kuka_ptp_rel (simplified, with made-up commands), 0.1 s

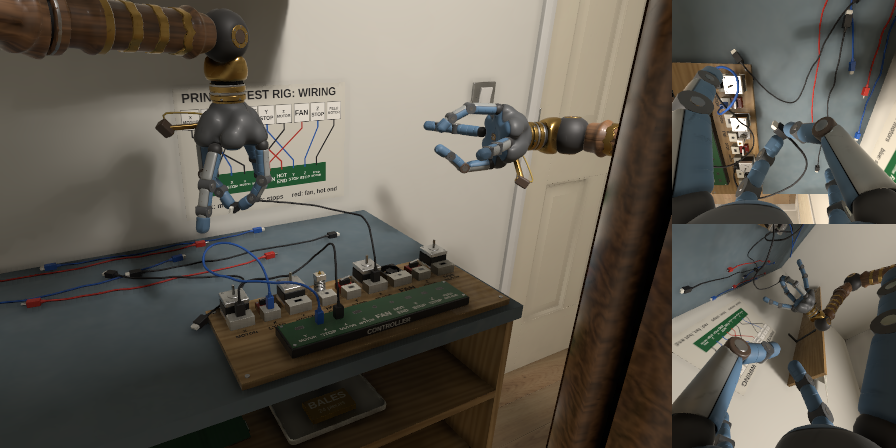R joints 97 50 -104 102 140 -60 -94, 582 -268 253, 33 94 0, 0 0 100, 23, tips 0 -21 179, 146 0 157, 0 21 179, -146 0 157. L joints 44 76 -98 107 74 -86 -70, 642 158 163, 1 -1 -100, 69 72 0, 8, tips 0 13 177, 116 0 177, 0 -15 175, -116 0 177. Torso joints 483. Base. Camera -176 386 451, 82 -44 -37, -47 -88 1

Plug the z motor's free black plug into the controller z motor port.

R: GRIP(23.2)
L: PTP_REL {A1 0.16, A2 -0.54, A3 1.16, A4 0.50, A5 -0.20, A6 -1.30, A7 9.37}
L: GRIP(0.0)
